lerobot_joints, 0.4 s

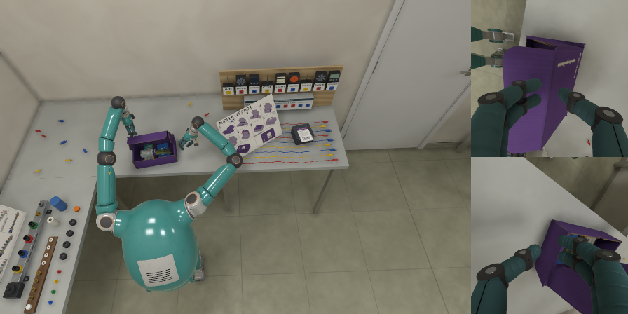R joints 113 85 -46 98 122 -95 -62, 500 -215 146, 3 46 -89, -39 82 41, 22, tips 0 -20 146, 12 19 147, -12 19 147. L joints 165 28 -122 24 -35 115 33, 576 64 276, -3 -2 -100, 100 8 -3, 21, tips 0 20 146, 12 -19 147, -12 -18 147. Torso joints 307. Base. Camera -625 -376 1646, 55 -7 -83, -18 -98 -4
{"right_j1.pos": 113.4, "right_j2.pos": 85.1, "right_j3.pos": -46.3, "right_j4.pos": 98.2, "right_j5.pos": 122.4, "right_j6.pos": -94.9, "right_j7.pos": -61.9, "right_grip.pos": 17, "right_thumb_x.pos": 0.0, "right_thumb_y.pos": -19.7, "right_thumb_z.pos": 145.9, "right_index_x.pos": 11.5, "right_index_y.pos": 19.1, "right_index_z.pos": 147.2, "right_middle_x.pos": -11.5, "right_middle_y.pos": 18.9, "right_middle_z.pos": 146.7, "left_j1.pos": 165.0, "left_j2.pos": 28.0, "left_j3.pos": -122.2, "left_j4.pos": 24.4, "left_j5.pos": -34.8, "left_j6.pos": 115.0, "left_j7.pos": 33.3, "left_grip.pos": 17, "left_thumb_x.pos": 0.0, "left_thumb_y.pos": 19.9, "left_thumb_z.pos": 145.7, "left_index_x.pos": 11.5, "left_index_y.pos": -18.6, "left_index_z.pos": 146.5, "left_middle_x.pos": -11.5, "left_middle_y.pos": -18.3, "left_middle_z.pos": 146.6, "t1.pos": 307.2, "forward.pos": 0.0, "left.pos": 0.0, "turn_left.pos": 0.0}

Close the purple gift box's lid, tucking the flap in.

{"right_j1.pos": 113.5, "right_j2.pos": 85.1, "right_j3.pos": -46.3, "right_j4.pos": 98.1, "right_j5.pos": 122.5, "right_j6.pos": -94.9, "right_j7.pos": -61.9, "right_grip.pos": 17, "right_thumb_x.pos": 0.0, "right_thumb_y.pos": -19.7, "right_thumb_z.pos": 146.0, "right_index_x.pos": 11.5, "right_index_y.pos": 19.0, "right_index_z.pos": 147.2, "right_middle_x.pos": -11.5, "right_middle_y.pos": 18.9, "right_middle_z.pos": 146.7, "left_j1.pos": 165.7, "left_j2.pos": 22.4, "left_j3.pos": -140.7, "left_j4.pos": 17.0, "left_j5.pos": -19.0, "left_j6.pos": 115.9, "left_j7.pos": 27.1, "left_grip.pos": 16, "left_thumb_x.pos": 0.0, "left_thumb_y.pos": 20.0, "left_thumb_z.pos": 145.9, "left_index_x.pos": 11.5, "left_index_y.pos": -18.9, "left_index_z.pos": 146.5, "left_middle_x.pos": -11.5, "left_middle_y.pos": -18.3, "left_middle_z.pos": 147.0, "t1.pos": 306.1, "forward.pos": 0.2, "left.pos": 0.1, "turn_left.pos": 0.0}
